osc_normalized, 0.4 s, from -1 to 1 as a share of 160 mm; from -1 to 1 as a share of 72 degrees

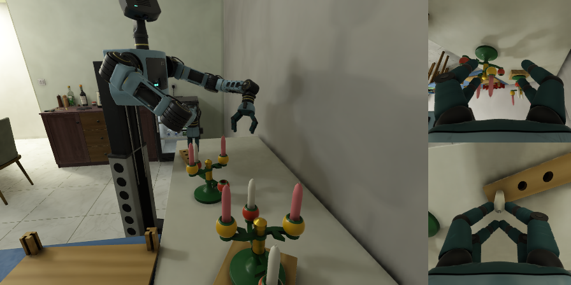R 254 54 98, 0 0 -100, -23 97 0, 14, tips 19 -15 131, 19 15 131, -19 5 131, -19 -7 131. L 517 22 235, -10 -56 -82, 98 -19 1, 70, tips 18 43 131, 19 -43 131, -19 -43 131, -19 43 131. Base. Camera 584 -953 532, -20 92 -35, 98 20 -2

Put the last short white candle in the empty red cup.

[0.000, -0.001, 0.152, 0.000, 0.000, 0.000, 1.00, 0.000, 0.022, -0.007, 0.000, -0.040, -0.020, 0.000, -0.039, -0.020, 0.000, 0.040, -0.019, 0.000, 0.000, 0.000, 0.000, 0.000, 0.000, -0.26, 0.000, 0.000, 0.000, 0.000, 0.000, 0.000, 0.000, 0.000, 0.000, 0.000, 0.000, 0.000, 0.000, 0.000, 0.000]
